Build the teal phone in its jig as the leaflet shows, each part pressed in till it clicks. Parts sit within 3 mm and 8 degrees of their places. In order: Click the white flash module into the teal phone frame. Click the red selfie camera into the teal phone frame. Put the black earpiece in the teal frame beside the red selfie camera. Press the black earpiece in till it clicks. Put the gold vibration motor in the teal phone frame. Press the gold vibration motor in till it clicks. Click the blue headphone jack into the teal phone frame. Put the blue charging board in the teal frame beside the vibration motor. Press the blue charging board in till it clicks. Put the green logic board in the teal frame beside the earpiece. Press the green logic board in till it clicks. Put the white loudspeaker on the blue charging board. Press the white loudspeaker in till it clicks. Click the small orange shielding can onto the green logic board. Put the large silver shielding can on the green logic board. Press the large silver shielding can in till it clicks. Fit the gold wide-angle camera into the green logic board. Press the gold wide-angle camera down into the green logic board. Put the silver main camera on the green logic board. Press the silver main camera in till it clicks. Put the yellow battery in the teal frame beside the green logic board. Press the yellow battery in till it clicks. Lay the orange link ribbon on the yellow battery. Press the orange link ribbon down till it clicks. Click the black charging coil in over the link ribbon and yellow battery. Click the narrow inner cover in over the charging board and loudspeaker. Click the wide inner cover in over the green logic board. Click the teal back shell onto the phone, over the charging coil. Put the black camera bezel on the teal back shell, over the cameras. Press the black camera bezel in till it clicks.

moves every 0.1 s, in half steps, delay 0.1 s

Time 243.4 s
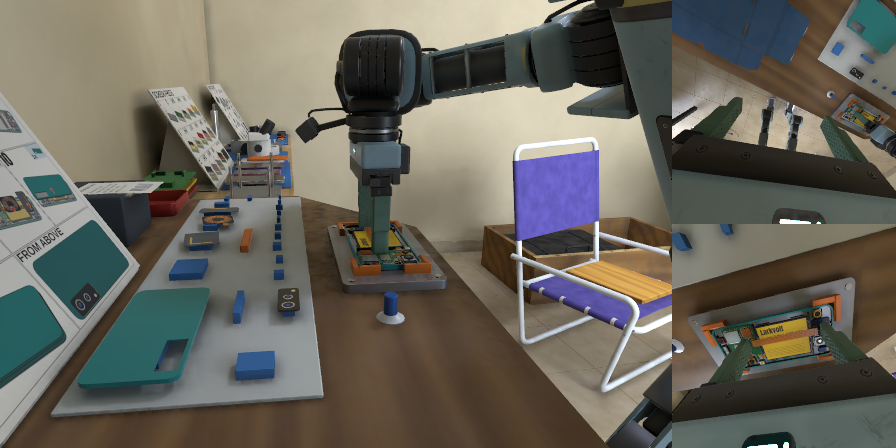C517 R513551401500600500490500600097e533502475 L524488308500600500466500594110e573463257

hold
R500496500500500500497
hold
R500500500500502500497
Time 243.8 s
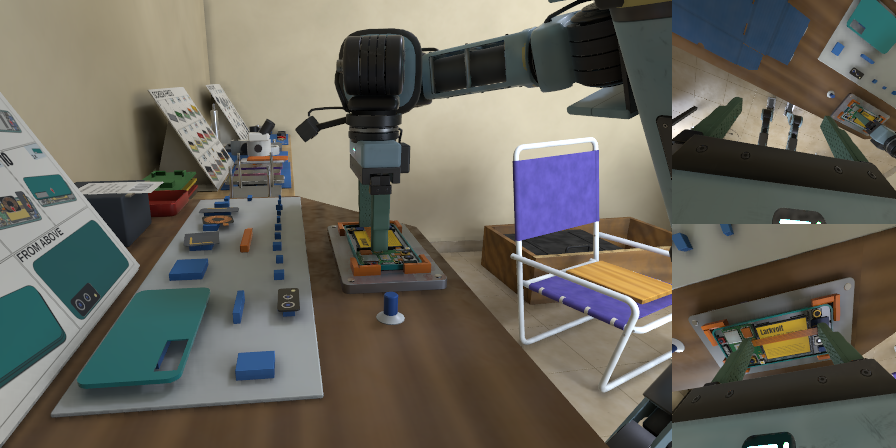C517 R513551401500600500490500600091e533501475 L524488308500600500466500594110e573463257

hold
hold
hold
R500500500500500500497
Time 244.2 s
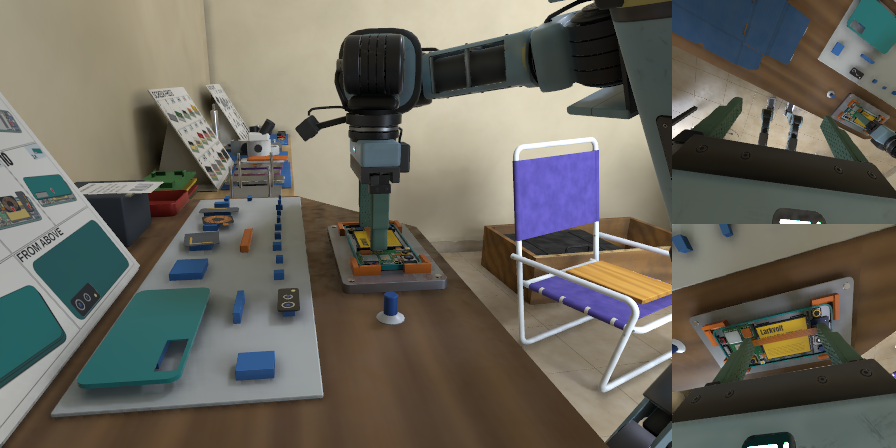C517 R513551401500600500491500600088e533501475 L524488308500600500466500594110e573463257

R500502500
R500502500500500500497
hold
R500500500500500500497
